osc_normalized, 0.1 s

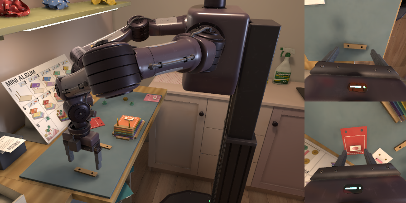R 567 31 60, 0 0 -100, -69 73 0, 54. L 427 316 61, 0 0 -100, -99 11 0, 100. Base. Camera 68 868 615, 20 -87 -46, -97 -23 2

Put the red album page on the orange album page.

[0.001, 0.001, -0.042, 0.000, 0.000, 0.000, 0.02, 0.003, 0.000, 0.001, 0.000, 0.000, 0.000, -0.82, 0.000, 0.000, 0.000]
